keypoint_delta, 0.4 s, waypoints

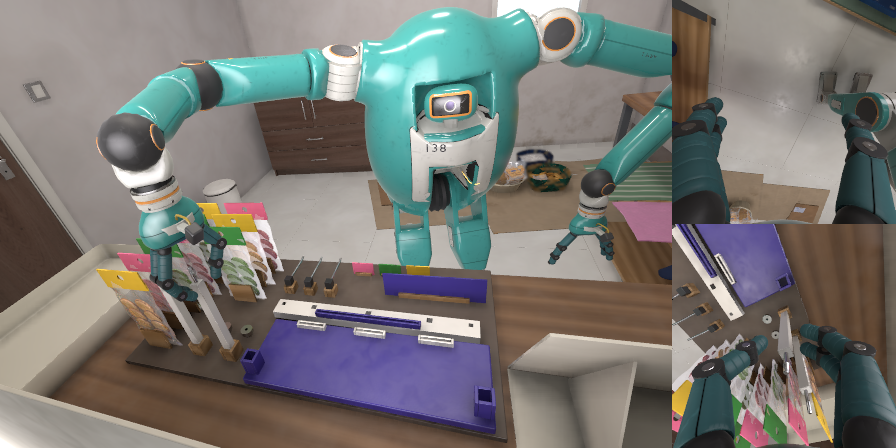R -281 324 422, -1 100 1, -62 0 -78, 35, tips 0 -27 145, 12 26 147, -12 26 147. L 590 709 785, 0 100 0, -100 0 2, 126, tips 0 75 145, 12 -74 147, -12 -74 147. Base. Camera 1298, -9 52 85, 98 18 0

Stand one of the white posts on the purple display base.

R481524517504499503498499497t500500500i500500500m500500500 L500500500
